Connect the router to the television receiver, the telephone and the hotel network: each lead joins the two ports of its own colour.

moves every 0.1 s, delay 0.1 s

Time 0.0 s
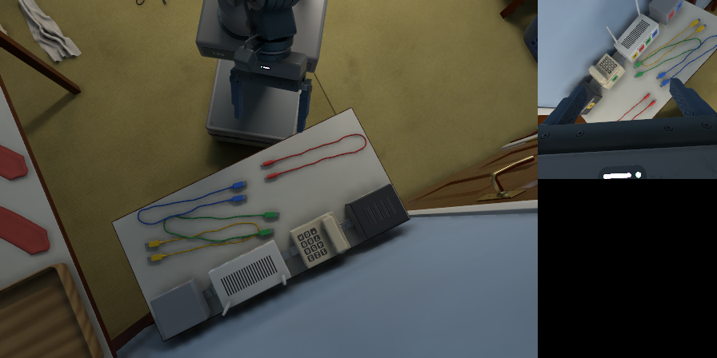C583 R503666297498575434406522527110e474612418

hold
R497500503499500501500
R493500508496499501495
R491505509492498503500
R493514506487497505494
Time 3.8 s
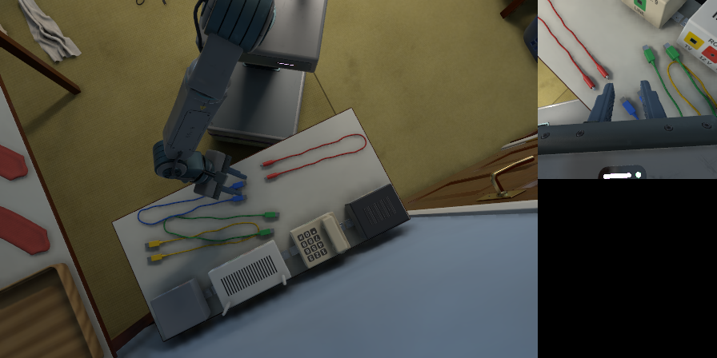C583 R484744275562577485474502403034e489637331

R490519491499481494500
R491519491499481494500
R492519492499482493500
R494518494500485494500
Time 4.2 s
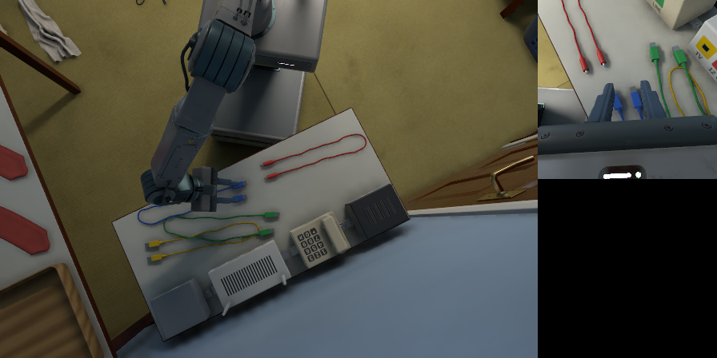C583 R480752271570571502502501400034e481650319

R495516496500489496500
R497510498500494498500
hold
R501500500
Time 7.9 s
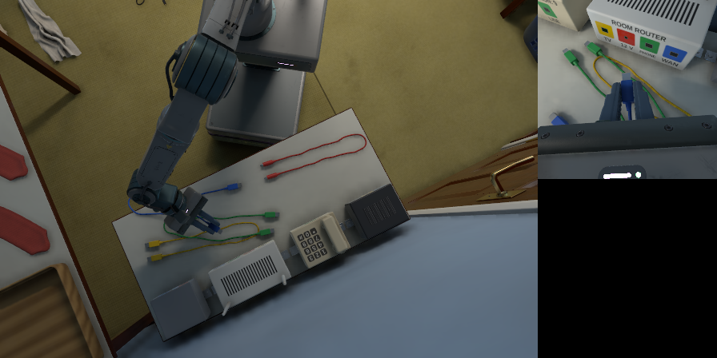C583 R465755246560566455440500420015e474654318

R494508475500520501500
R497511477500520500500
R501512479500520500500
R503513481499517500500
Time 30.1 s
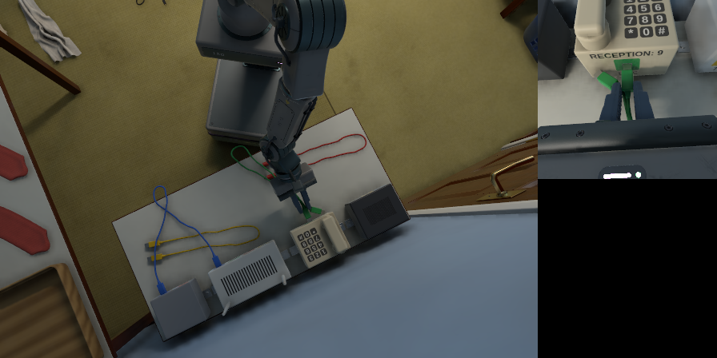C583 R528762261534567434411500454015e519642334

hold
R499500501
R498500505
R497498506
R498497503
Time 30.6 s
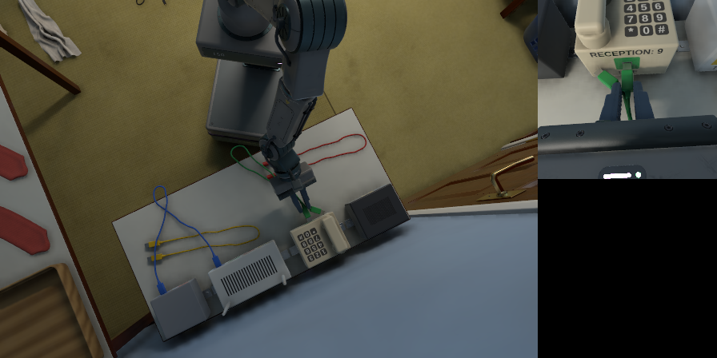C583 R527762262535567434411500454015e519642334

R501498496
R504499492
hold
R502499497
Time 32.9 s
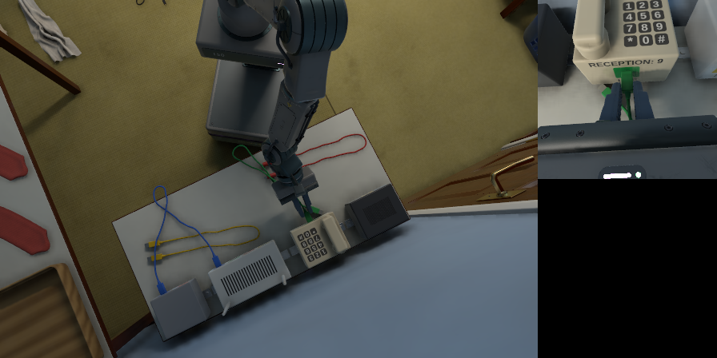C583 R529761258534566433411500454015e519642333

hold
hold
hold
R500500500
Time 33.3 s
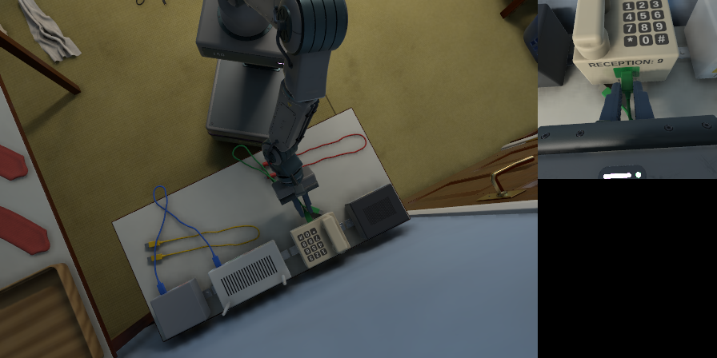C583 R529761258534566433411500454015e519642333

hold
hold
hold
R500500500500500500515
hold
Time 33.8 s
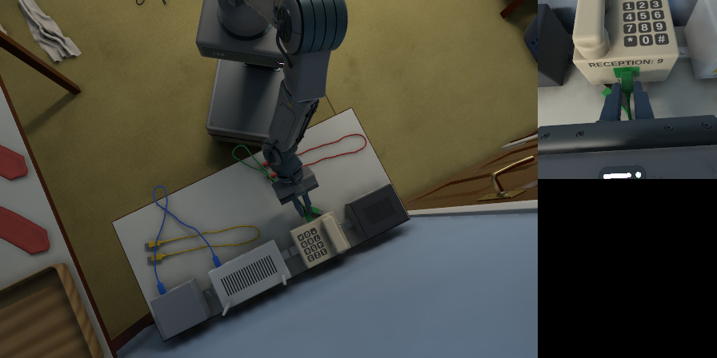C583 R529761258534566433411500454015e519643333

hold
hold
R499498502
R496490508497498498500
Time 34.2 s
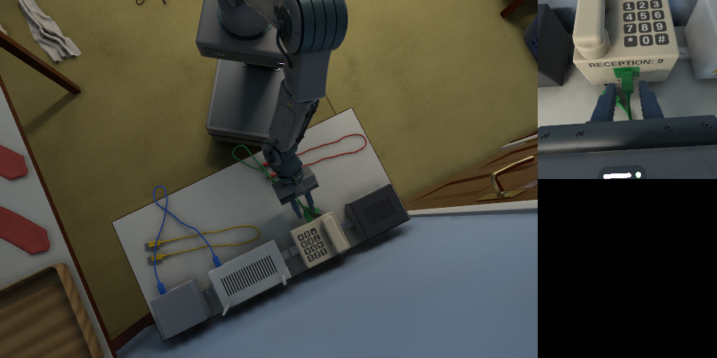C583 R529761258534566433411500454030e519643333

R492481516494497497500
R485474524493494496500
R479473529495491497500
R469482531501489501500
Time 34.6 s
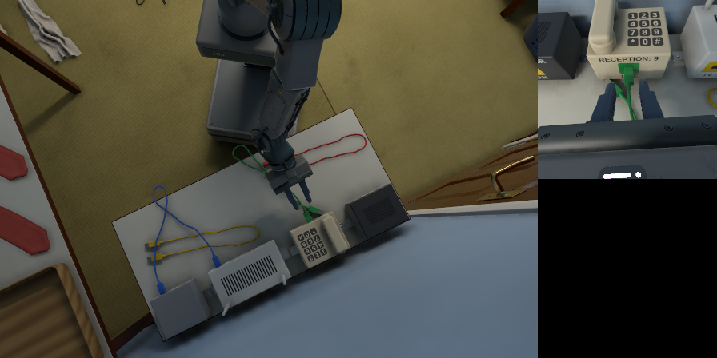C583 R525753266541560431414500449030e516638336

R466495529506489504500
R473511519507491505500
R484521508505493503500
R493517502503496502500
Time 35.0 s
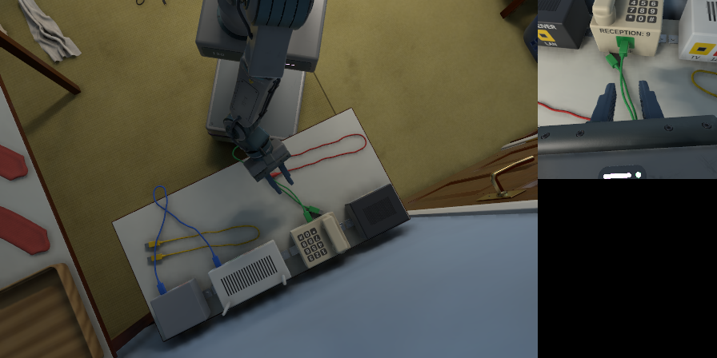C583 R513753276547566441422500438030e506632339

hold
hold
R500500500
hold
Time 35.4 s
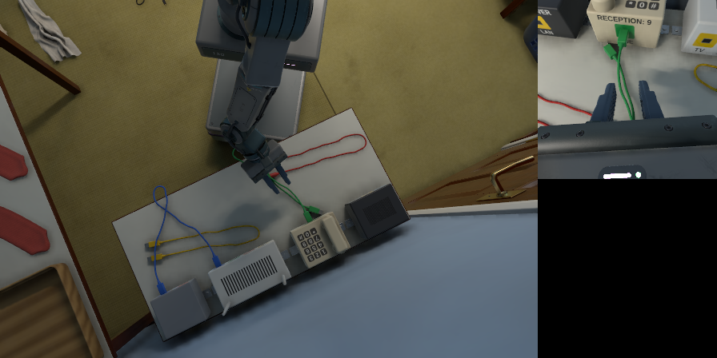C583 R512756276548567443423500436030e505635335

R500500500500500500494
R502501495500497500500
R504503486500492500496
R507508480500488500500
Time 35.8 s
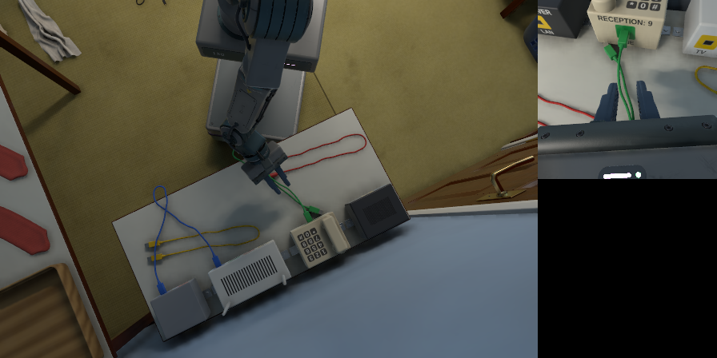C583 R513756275549567444425500434019e505635335

R509514480500486500500
R508519485500489500500
R505520492500494500500
R505516499
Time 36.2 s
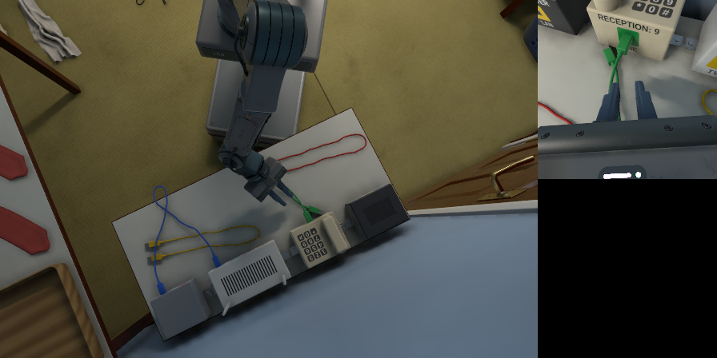C583 R516761268557567453437500423019e504643327

R505510504
R506507508
R506508509
R505510507
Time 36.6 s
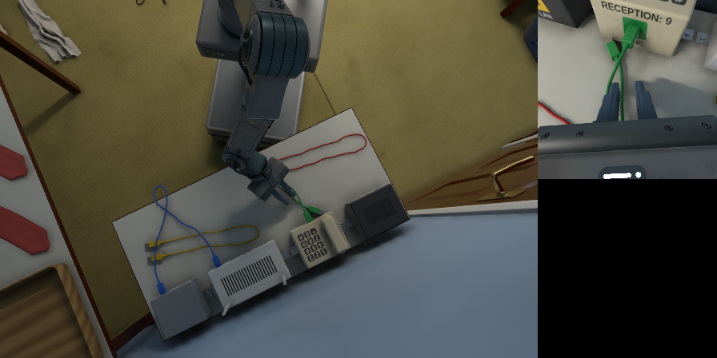C583 R518767269558567454438500422019e505647324

R503511504
R501508501
hold
hold
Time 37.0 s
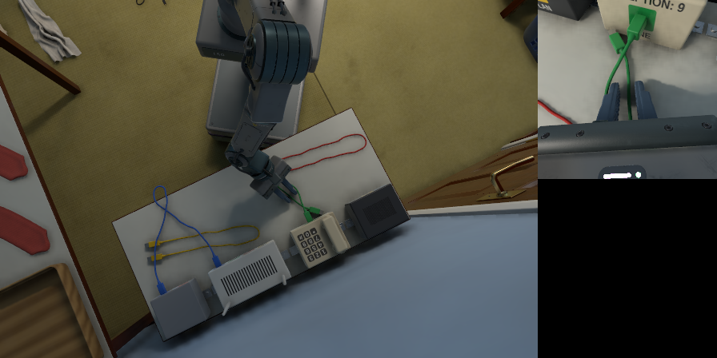C583 R519770270558567454438500422019e506649323

R500500501500500500481
hold
hold
hold
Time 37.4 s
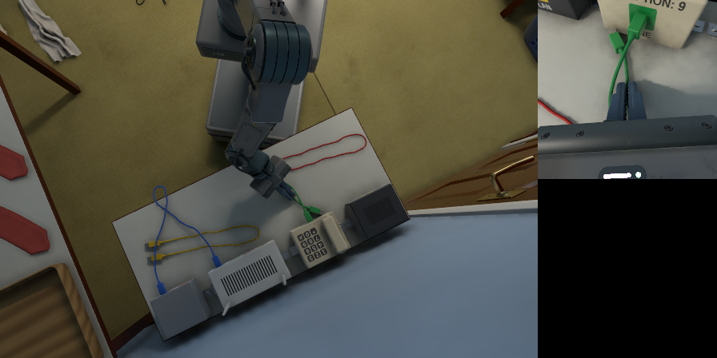C583 R519771271558567454438500422003e506649323

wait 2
R490498503500499500500
R477496505500498500500
R462496503500494500500
R453498499500491500500
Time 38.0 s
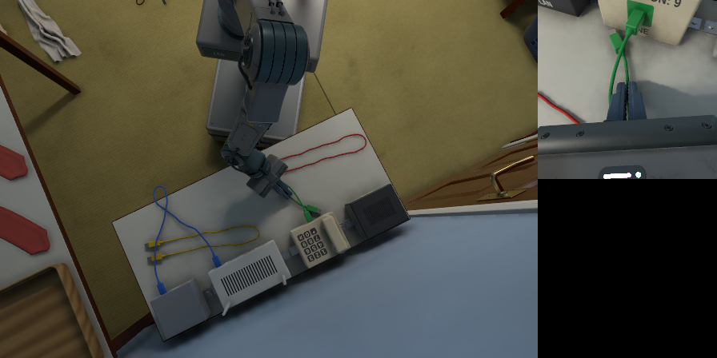C583 R515770272559567454439500421003e504649322

R452501496501490500500
R457502495501491500500
R467502497500494500500
R477503499e489509494
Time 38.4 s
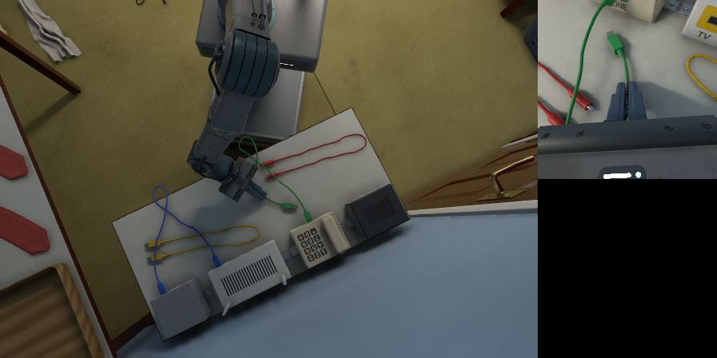C583 R497770271564567463450500414003e491652318

R489502500500499500500
R497501500500500500517
R500500500500500500500
hold
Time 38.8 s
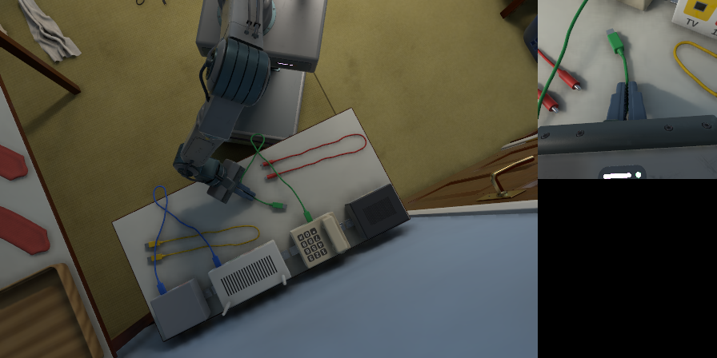C583 R490770270565567464452500412006e488655316

hold
R501498499500500500503
R503489498500499500500
R507480497500498500511
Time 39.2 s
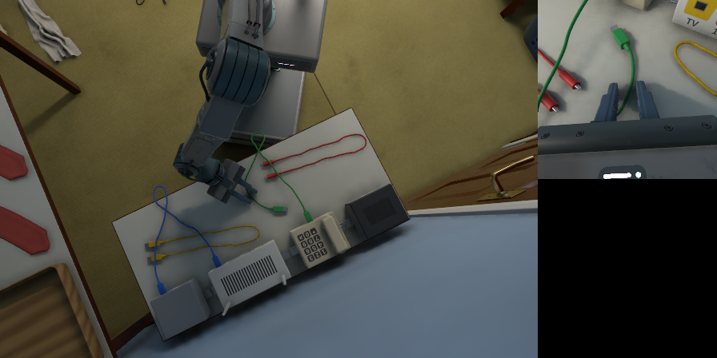C583 R491770270565567464452500412023e488655317

R518477493500495500500
R527480488500493499500
R528487487500494499500
R521493490500496500500
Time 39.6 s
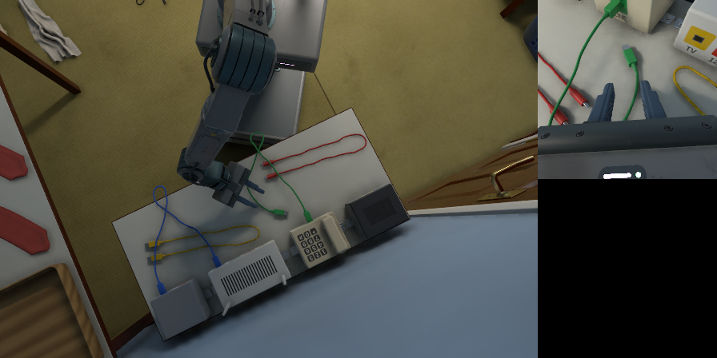C583 R497762267568567468457500410034e492650320

R511498495499498500500
hold
hold
hold
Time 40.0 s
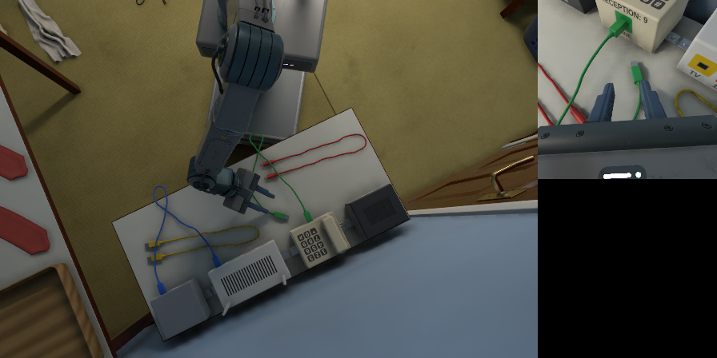C583 R503760265569566471461500408034e494649321

hold
hold
hold
hold
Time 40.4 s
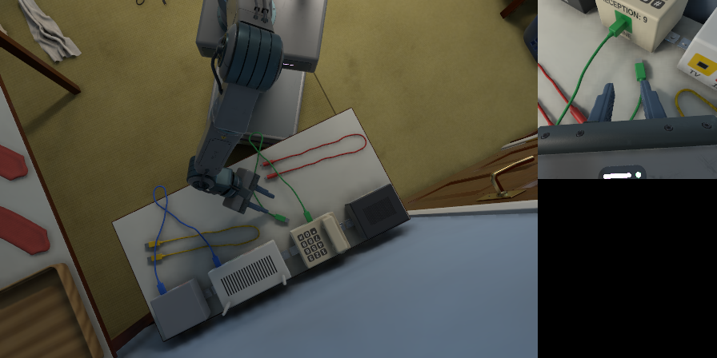C583 R503760265569566470461500408034e494649321

hold
hold
hold
hold
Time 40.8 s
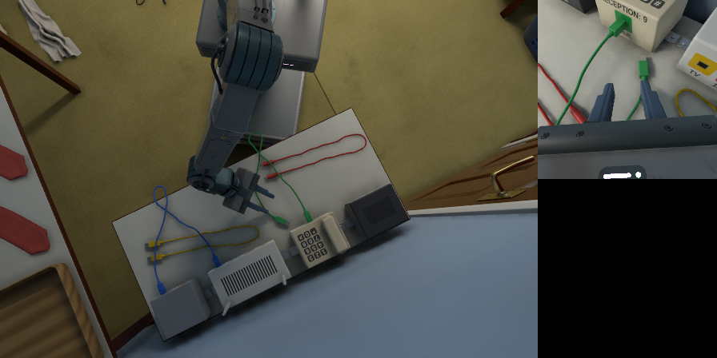C583 R503761265569566470461500408034e494649321

hold
hold
hold
hold
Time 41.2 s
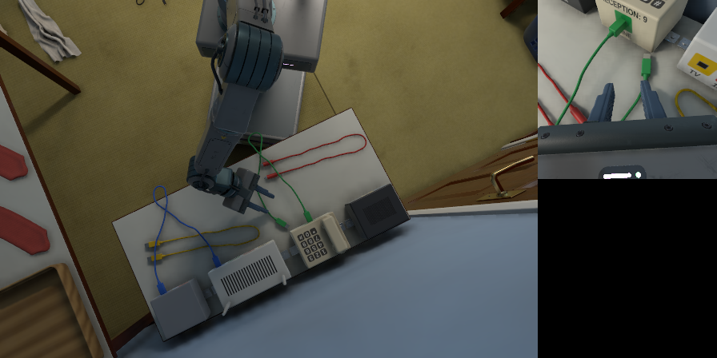C583 R503761265569566470461500408034e494649321

R501498500
R503488497500503500500
R507480493500506500500
R513487482500509499500
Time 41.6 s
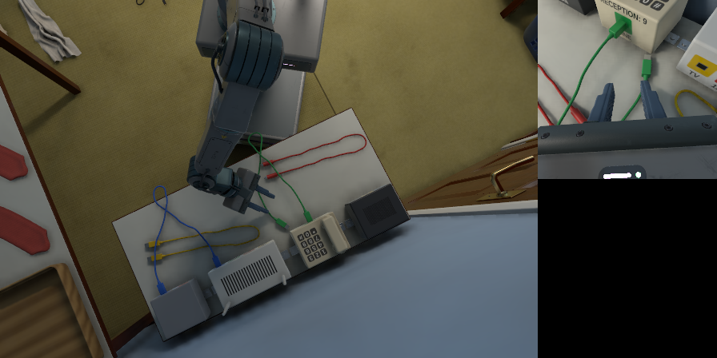C583 R503759264569566470459500409034e494648322

R517503471500511499500e514507497
R515514471500509499500
R510515480500506500500
R504509490499503500500
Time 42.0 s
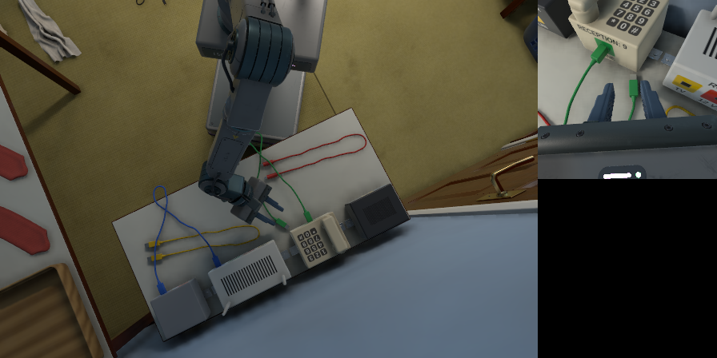C583 R509758255565566461448501415034e499649322

hold
hold
hold
hold
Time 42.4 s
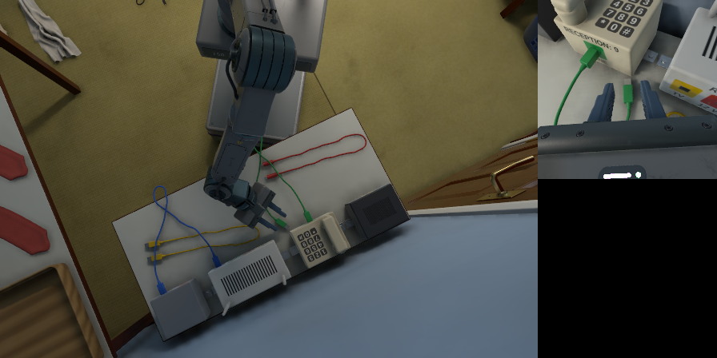C583 R510760252564565459446500416034e500651320

hold
R503509499500501500500
R506518497500502500500
R506521497
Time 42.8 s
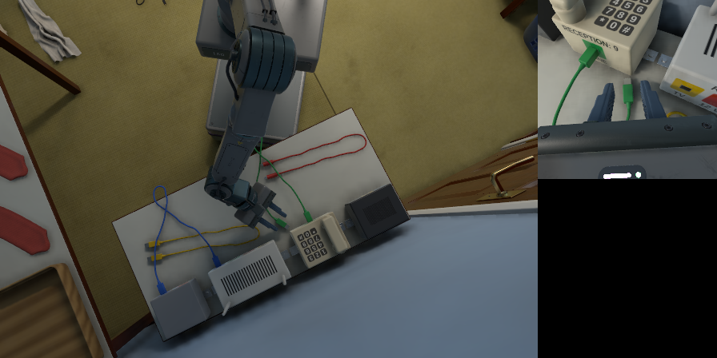C583 R511763252563565458445500417034e500651320

R504517498
R501512499
R500509499
R500506500
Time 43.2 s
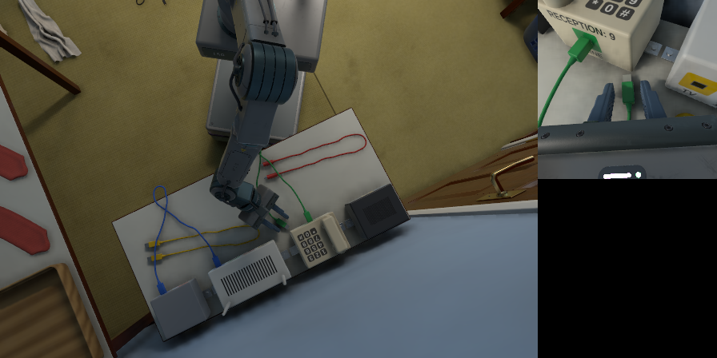C583 R512769251563565458444500417034e501657317

hold
hold
R500499500500500500466
hold
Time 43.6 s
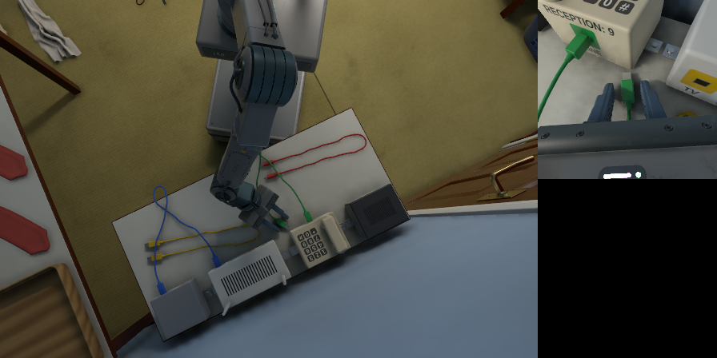C583 R512770251563565458444500417029e500658316

hold
R500500500
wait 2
R498489501500502500500
R493477500500504500500
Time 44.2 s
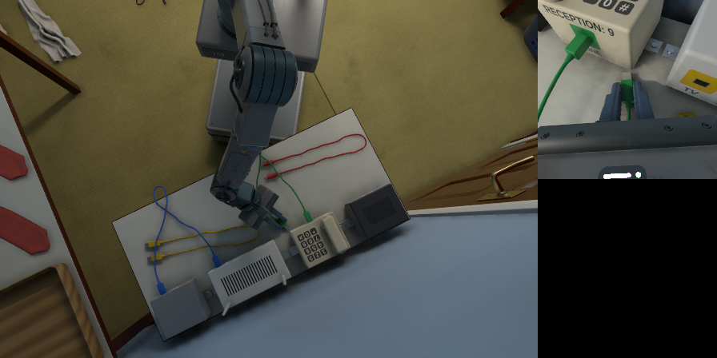C583 R512770251563565458444500417015e500658316

R482467499500508500500
R471467496500512500500
R461473492500515500500
R455482489500516500500
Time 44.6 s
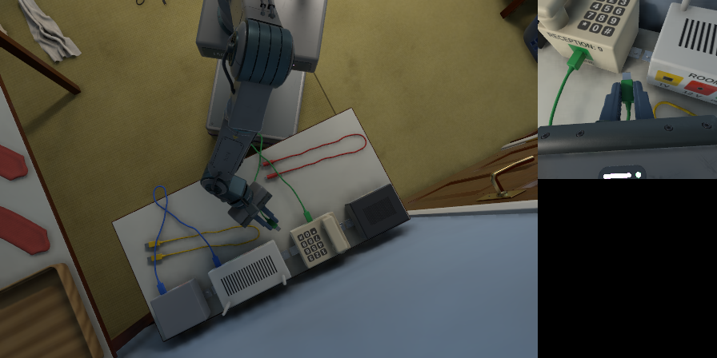C583 R504758250557565450433500425015e499648322

R450492485500516500500e488499499
R450500482500516500500
R454509478500516500500
R460515476500515500500
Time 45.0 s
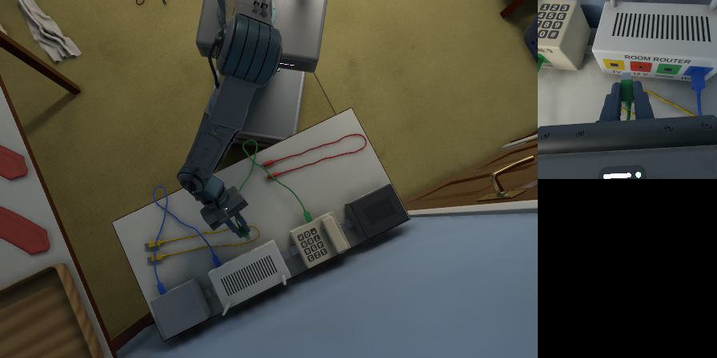C583 R484755244544565438418500443015e493647322

R474518477499512500500
R488516480499508500500
R497510488500505501500
hold
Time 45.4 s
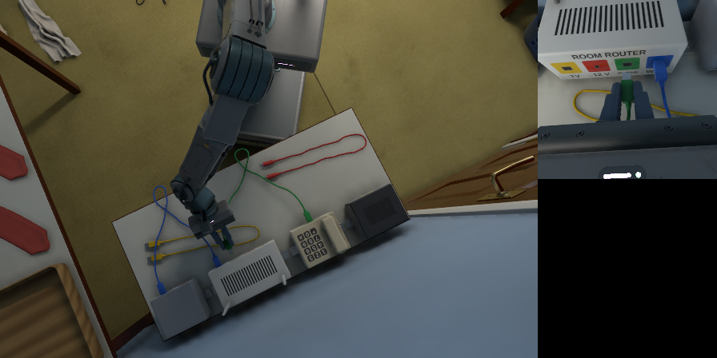C583 R474762235534565432410500456015e490654317

hold
hold
R502500498
R504500496
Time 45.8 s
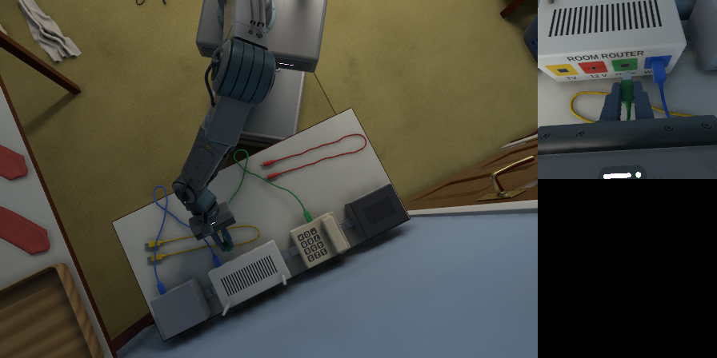C583 R474762234533565432410500457015e491655316

R505500493
R504500492
R504500492
R504500492499500500500
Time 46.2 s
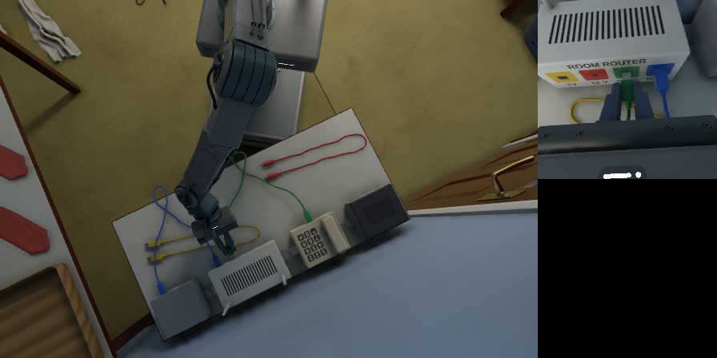C583 R476762231533566432410500457015e491656316

R504499491
R505500490
R505500489
R506500488
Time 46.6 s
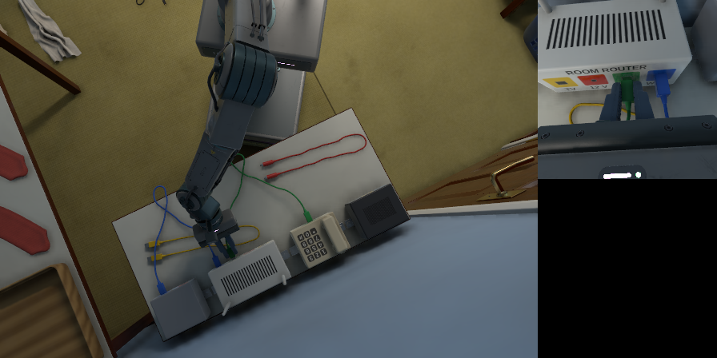C583 R477762230533566432410500457015e492657315

R506500487
R506500489
R504500494
R502500498
